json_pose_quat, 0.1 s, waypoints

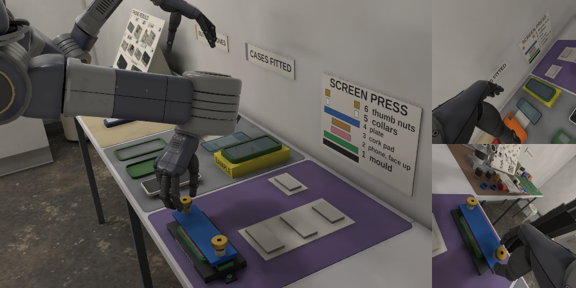R 373 -73 75, 0 0 -100, -87 -50 0, 40, tips 15 19 124, 24 74 125, 6 74 125, -10 40 66, -22 39 60. L 556 252 312, 0 -1 -100, -95 31 0, 96, tips 15 12 123, 21 -106 124, 4 -106 125, -13 -107 122, -28 -104 102. Base. Camera 107 -877 610, 36 82 -44, 89 -44 -9
{"right": {"position": [0.373, -0.073, 0.075], "rotation": [0.000, 0.865, -0.502, 0.001], "gripper": 0.040, "thumb": [0.015, 0.019, 0.124], "index": [0.024, 0.074, 0.125], "middle": [0.006, 0.074, 0.125], "ring": [-0.010, 0.040, 0.066], "little": [-0.022, 0.039, 0.060]}, "left": {"position": [0.556, 0.252, 0.312], "rotation": [0.002, 0.586, -0.810, 0.003], "gripper": 0.096, "thumb": [0.015, 0.012, 0.123], "index": [0.021, -0.106, 0.124], "middle": [0.004, -0.106, 0.125], "ring": [-0.013, -0.107, 0.122], "little": [-0.028, -0.104, 0.102]}, "base": [0.000, 0.000, 0.000]}

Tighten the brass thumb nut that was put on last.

{"right": {"position": [0.373, -0.073, 0.074], "rotation": [0.001, 0.940, -0.341, 0.001], "index": [0.023, 0.073, 0.125], "middle": [0.006, 0.073, 0.125], "little": [-0.021, 0.038, 0.059]}, "left": {"rotation": [0.001, 0.586, -0.810, 0.003]}}
